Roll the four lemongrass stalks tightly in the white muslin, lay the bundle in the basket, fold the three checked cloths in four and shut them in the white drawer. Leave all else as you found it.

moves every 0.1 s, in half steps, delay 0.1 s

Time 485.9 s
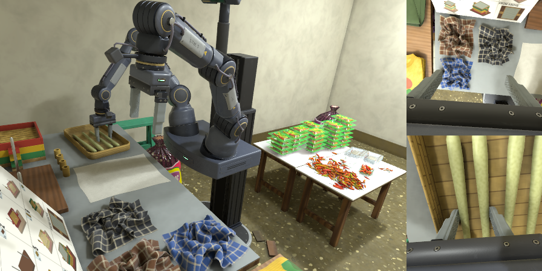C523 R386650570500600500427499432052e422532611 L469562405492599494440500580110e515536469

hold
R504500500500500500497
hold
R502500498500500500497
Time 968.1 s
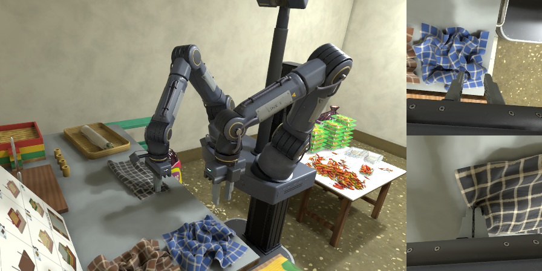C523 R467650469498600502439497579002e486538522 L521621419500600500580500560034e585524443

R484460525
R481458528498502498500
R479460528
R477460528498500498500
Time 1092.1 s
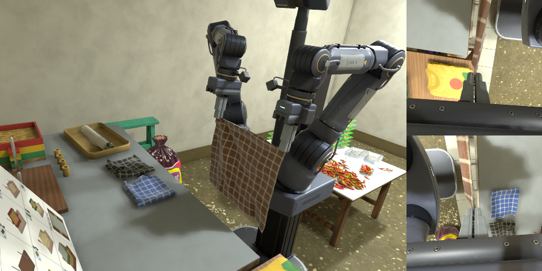C523 R516580473489599492421486440002e516516556 L558580418489599492579514560002e631520463

R498574502 L500576498
R496574500 L500574498
R494576499 L498574496
R490574497500500498500 L493574493
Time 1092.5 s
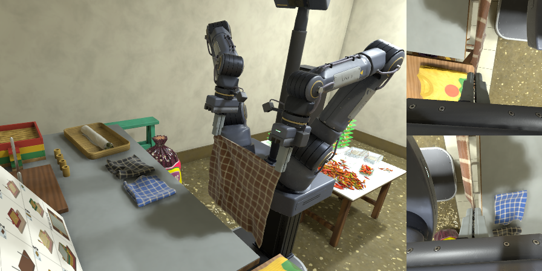C523 R516595473489599492421486440002e515516554 L558595418489599492579514560002e630520462

R487572493502500498500 L487572489500500498500
R481572488502500496500 L483570484502500496500
R477570484502500496500 L480568482502500496500
R472564481502500496500 L476566480502500496500
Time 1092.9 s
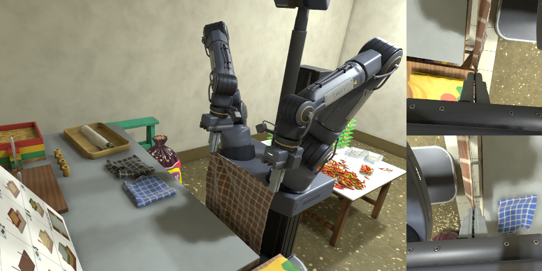C523 R513610471491599493421489440002e512517547 L555610416491599494579511560002e624518455

R468562481502500496500 L470562477500500496500
R462554476502500498500 L462552472500500496500
R455544470 L457544468
R449536463502500500500 L451536461
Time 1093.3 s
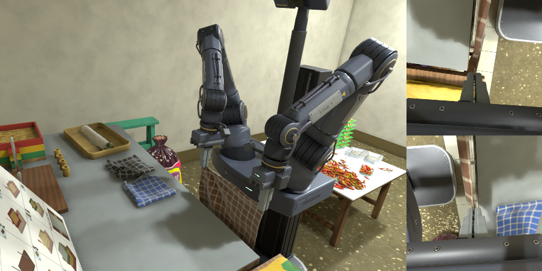C523 R507622466493600495420492440002e507520536 L548622411494600495580508560002e612519442

R445532461502500498500 L448530459500500500500
R441528460 L446528457e445526439
R441524460 L444526457
R439522460 L442522456
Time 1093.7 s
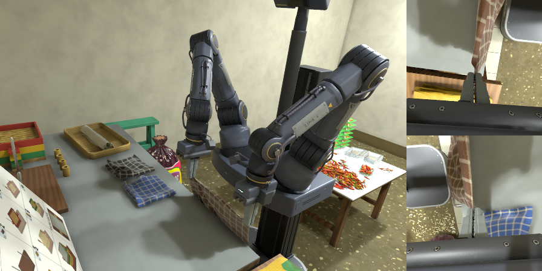C523 R496628458495600496420493440002e501525526 L538628403494600496580507560002e601522430

R439520460498500502500 L442518456
R440516458498500504500 L442514454496500502500
R438514458498500504500 L442512454
R436512456498500504500 L440512454496498504500
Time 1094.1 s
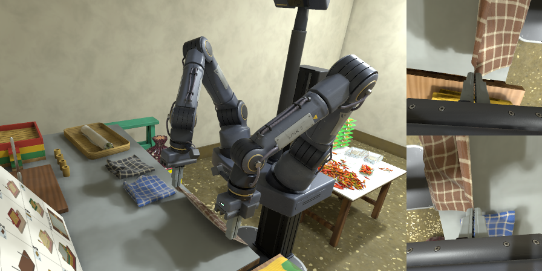C523 R484632449493600495420492440002e496531519 L525632393493600495580508560002e591528421

R436510458498500504500 L440512454
R434510456495500508500 L438510452493500507500
R434508456491500511500 L438508452491500511500
R436506456491500513500 L438506452489500513500
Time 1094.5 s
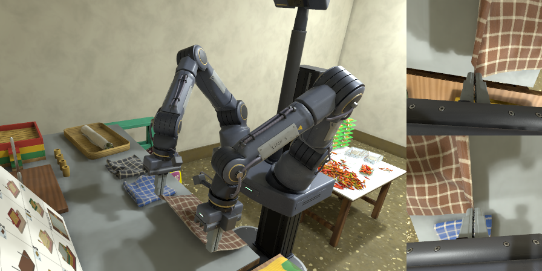C523 R471634439490599492421488440002e492538512 L513634384490599493579513560002e582535415

R434506456491500513500 L438506452489500513500
R432508456491500515500 L438506452489500513500
R432508456489500515500 L436506452489500513500
R436506458488500517500 L440506454489500515500
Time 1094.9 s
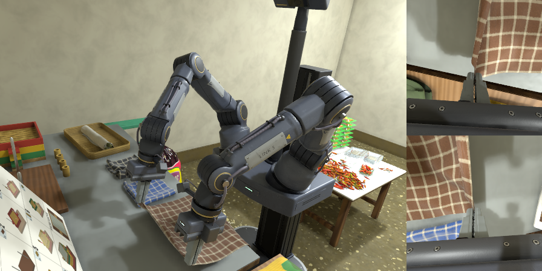C523 R458635429481597486422477441002e489544506 L500636374481597486577524559002e575540412

R439506460488500517500 L444506457486500517500
R453506470489500515500 L457504468489500515500
R468504481491500511500 L470502479491500509500
R483502492 L487500489
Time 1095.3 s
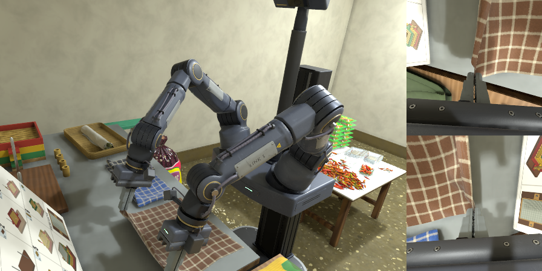C523 R448637421472594479425465444002e488549502 L489637366471594479575535556002e570545409

L496500496
L500500500498500502500
hold
hold
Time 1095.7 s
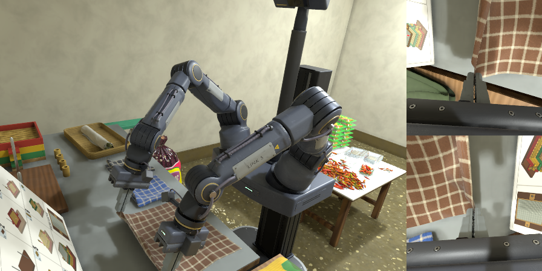C523 R446637420471593477426463444002e488549501 L488637365470593478574538556002e569546409

hold
R507488509502500498500 L509488507502498496500
R515474515505500494500 L519476514505498492500
R526462522507500491500 L528462521507500491500
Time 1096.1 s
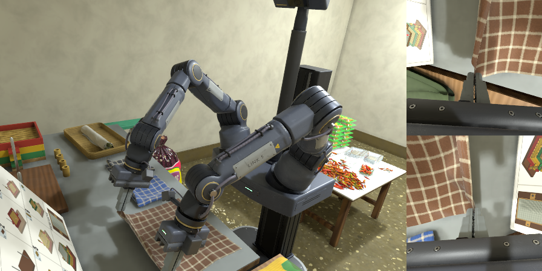C523 R447636421472593478425464444002e488549501 L489636366471593479574536557002e569546409

R533456529509500487500 L536456527509500487500
R543458534511500485500 L543458532511500485500
R547464538513500485500 L547462536511500485500
R551474539511500485500 L551472537509500485500
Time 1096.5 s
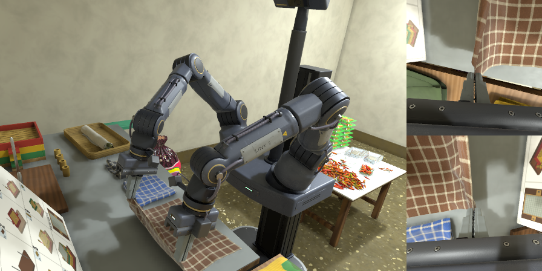C523 R454628427480597484423475442002e489544506 L496628371479597485577525559002e573541412

R552478541511500485500 L553480539510500483500
R550488543511500487500 L552490541509500485500
R550500541509500489500 L553500539509500487500
R550510541509500491500 L553508537507500489500
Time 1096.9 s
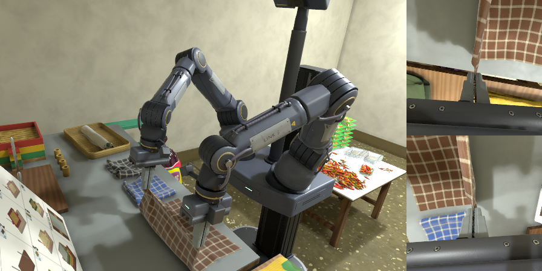C523 R465625434489599492421487440002e491540510 L507625379489599492579513560002e578536415

R549514539507500491500 L549514537507500491500
R535512529505500492500 L538512528505500492500
R522508520505500494500 L526508519
R511504513 L513502511502500498500
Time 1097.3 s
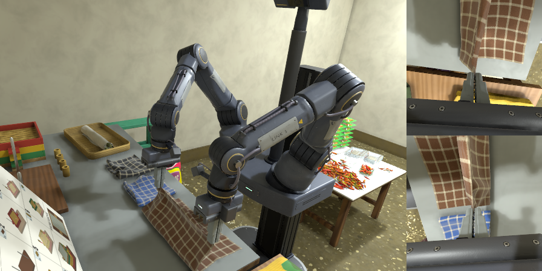C523 R473627441495600496420494440002e492537513 L515628385495600496580506560002e582534416

R505502507 L506500505
L504500502500500498500
L502498502
hold
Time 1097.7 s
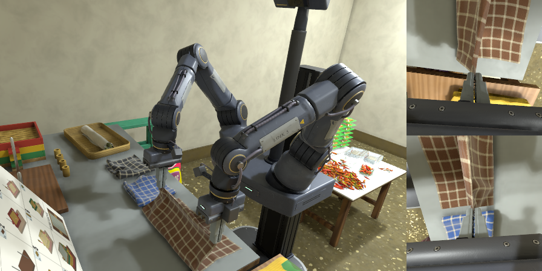C523 R474628441496600497420495440002e492537513 L516628386496600497580505560002e583533416

L502498502
R503504506502498496500 L507506507502498496500
R507512511505498492500 L515512515505498492500
R511522515509496489500 L522520524509496489500
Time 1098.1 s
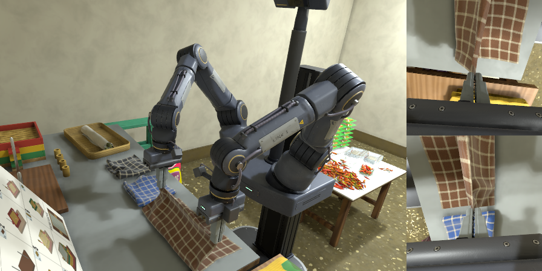C523 R474629442498600498421497439002e491537513 L517629387497600498579503561002e582533416

R512526519511496487500 L529526531511494485500
R514528519513494485500 L533530531512494483500
R512528519513494485500 L529528531512496483500
R512530519514494483500 L529530533514496481500
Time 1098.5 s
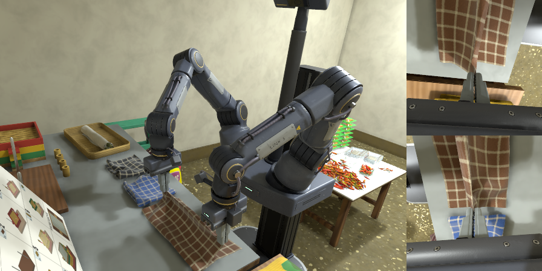C523 R477634445507600506423510437002e488541511 L522634393507600506577491563002e581535415

R512532519516496481500 L529530533516496481500
R512534519518496480500 L529532533518496480500
R510532517518496480500 L525532530518496480500
R510532517516496479500 L524534528516496479500
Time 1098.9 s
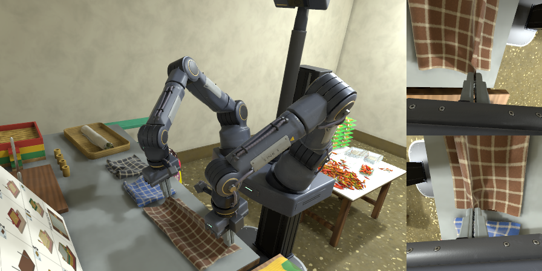C523 R479641449520596518428527436002e484548507 L528641399520596518572473563002e577538413

R511532515516498483500 L522532524514498481500
R509526511511498487500 L516524520511500487500
R505516509507500493500 L511516511507500493500
hold
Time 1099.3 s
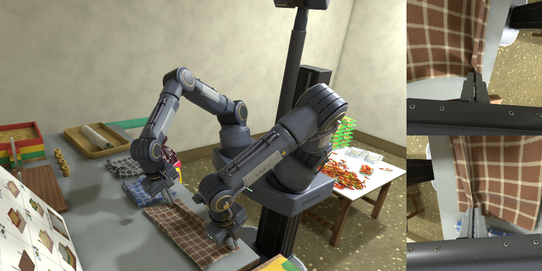C523 R481647451531591527433541439002e481556502 L531647403530591527568459561002e572544409

L502502502500500498500
R500500502 L500498502500500498500
hold
L502498502
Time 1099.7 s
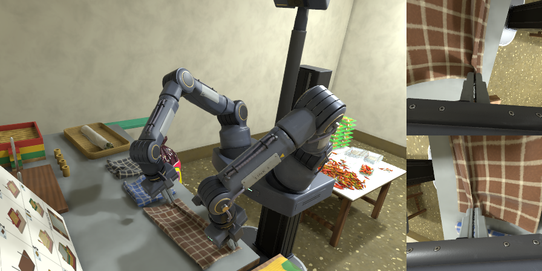C523 R481648451531591528433542439002e481557502 L532648404531591528567458561002e571545409

R500500502500500500522 L502498502500500500522
hold
hold
hold
hold
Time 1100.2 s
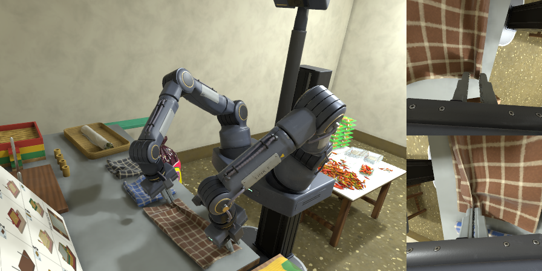C523 R481648451531591528433542439002e481558502 L532648404531591529567458561023e571545409

hold
R502498502
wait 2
R506498505 L504500504
R511498507 L507500507
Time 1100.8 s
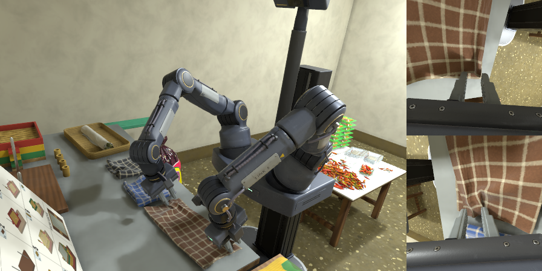C523 R481648451531591528433542439024e481558502 L532648404531591529567458561024e571545409

R515498511 L511498511
R519498514 L515498513
R521498516 L517498516
R521498514 L515498513
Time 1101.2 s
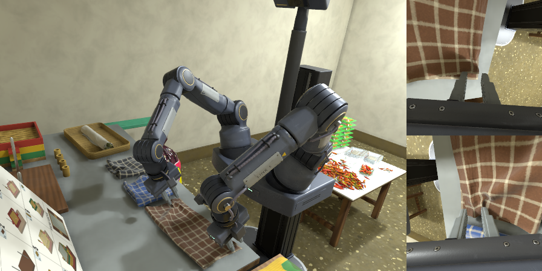C523 R484648453531591528433542439024e481556503 L534648405531591529567458561024e572544409

R517498512 L511498511
R511500507 L507498507
L504498504
R502498504
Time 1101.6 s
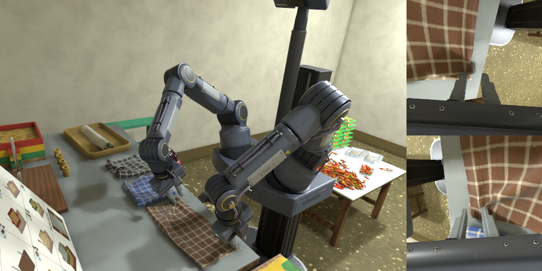C523 R487648455531591528433542439024e482553505 L536648407531591529567458561024e574543410

hold
R500498502
hold
R502496502500500500510 L502496502498500500521
R504480502498500504500 L506480503498494504500
R506462499493500509500 L512460503495488506500
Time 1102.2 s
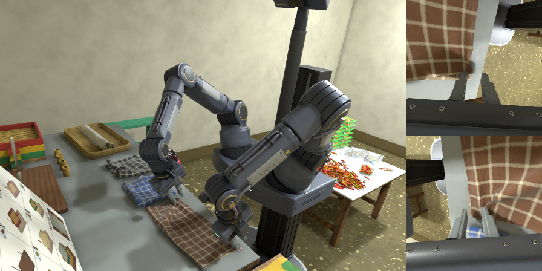C523 R487648455531591528433542439024e482553505 L536648407531591528567458561024e574543410

R510450483487500511500 L518446500493480505500
R513454467485500509500 L516446495496474504500
R515464451485500507500 L515452491498468502500
R517474441486500505500 L513460489500466500500
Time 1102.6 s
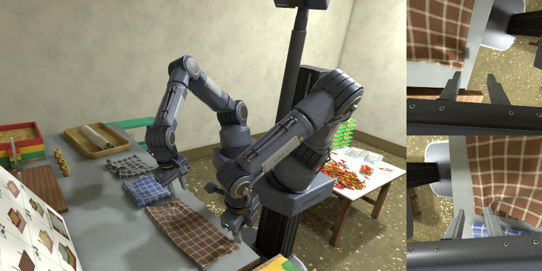C523 R489639451526594521430533437034e485546508 L539638407524593529560462571045e582535414

R518480439486500505500 L513464489500466500500
R518480437486502505500 L513464489500464500500
R518480437486502505500 L513464489500464500500
R516478437486500505500 L511466489500466500500
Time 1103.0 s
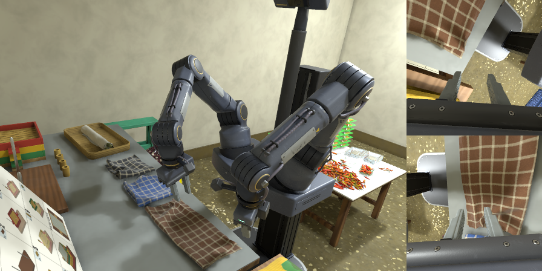C523 R493634439522597511429524434034e489546504 L542630404516593534540463584045e588531417

R516478435486500505500 L511466489500466500500
R518484439486502503500 L509468489500466500500
R518492439486502503500 L509472489502466500500
R517500441488500503500 L507480491506466501500
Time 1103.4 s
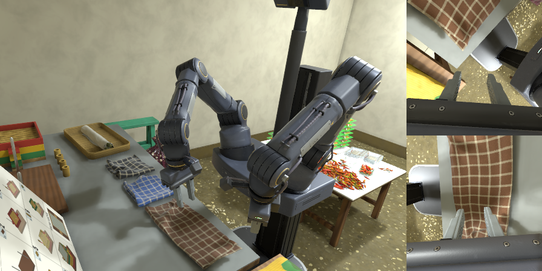C523 R496630425519598501428515432034e493548498 L544624401507593537518463591045e593528421

R519506442488500501500 L505488490508466501500
R519512444490500501500 L505494490510468501500
R519516444490500501500 L505494490510466501500
R521516444490500501500 L505494490510466503500
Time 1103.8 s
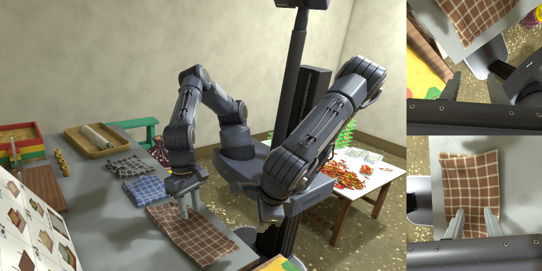C523 R500632412519598494428509432034e496553492 L545621399497591542496458591045e596528421

R519516446490500499500 L503494490510466503500
R519514444490500499500 L503494490510466501500
R517514445490502501500 L503492488508468501500
R519512451490502501500 L503492490508472503500
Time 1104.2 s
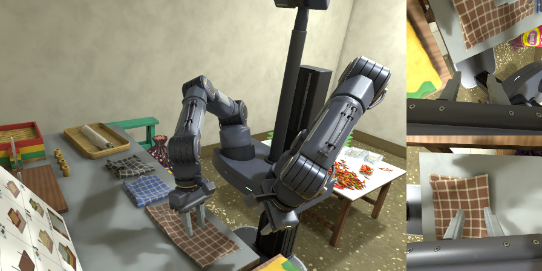C523 R504635400519597487428505431034e500561484 L546620396485587546475451584045e598528421

R513510463492500501500 L503494494506478503500
R508506475494500499500 L502498498504486500500
L500498500502492500500
hold
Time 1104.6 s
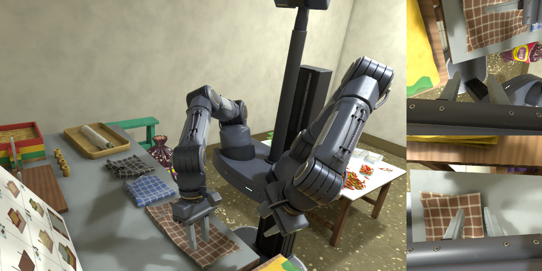C523 R507638391518597482427501431034e504567479 L546619394476585547462447576045e600528421

L502498502500500500500
R500498502
hold
hold
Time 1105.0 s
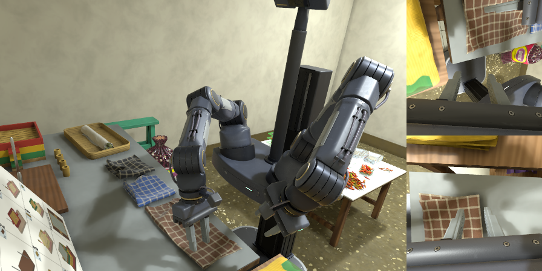C523 R507638391518597482427501431034e504567479 L546619394476585547461447575045e600528421

hold
hold
L500498504
hold
L500498504
L500498504
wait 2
R502506500
R504514498502498502500
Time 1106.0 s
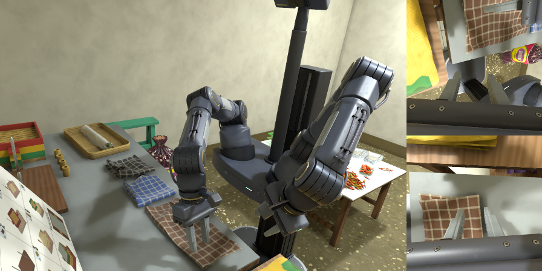C523 R507638391518597482427501431034e504567479 L546619394476585547461447575045e600528421

R506522497
R508526497502498502500
R506530497
R509530495502498502500
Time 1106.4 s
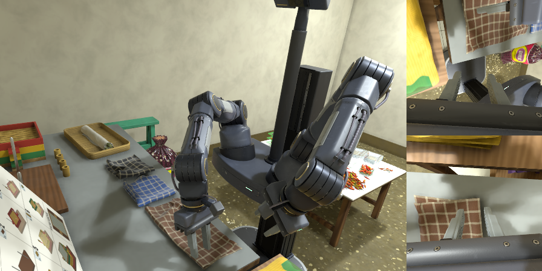C523 R508643390517597483428501430034e505570477 L546619394476585547461447575045e600528421

R506530497
R506528499502500502500
R502522500
R502514500
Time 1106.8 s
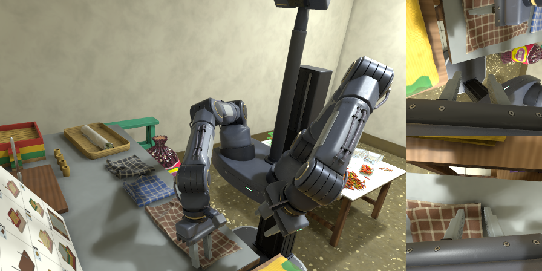C523 R509649388516598485428501430034e507575474 L546619394476585547461447575045e600528421

R500506502
hold
hold
R502500504498500500492
hold
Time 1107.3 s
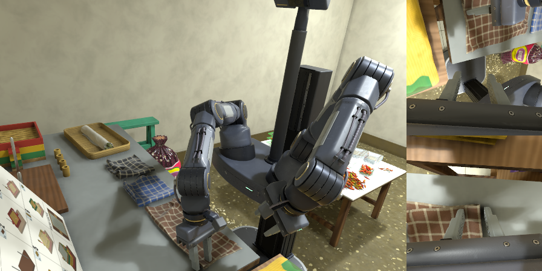C523 R509651388516598485428501430034e507577474 L546619394476585547461447575045e600528421

R500500504500500500500
R500500502
hold
R500500502500500500492
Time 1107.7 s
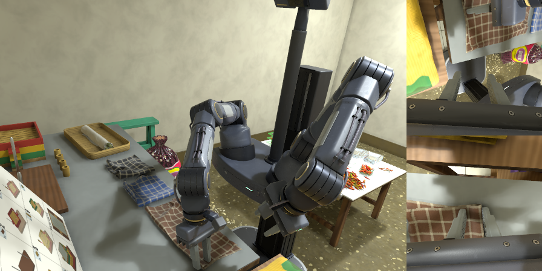C523 R509651388516597485428501430026e507576474 L546619394476585547461447575045e600528421

hold
R502500502500500500492
hold
R502500502500500500495
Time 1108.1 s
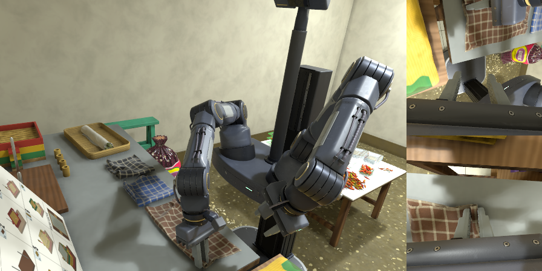C523 R509651388516597485428501430012e507577474 L546619394476585547461447575045e600528421

hold
hold
hold
R502500504498500500496
hold
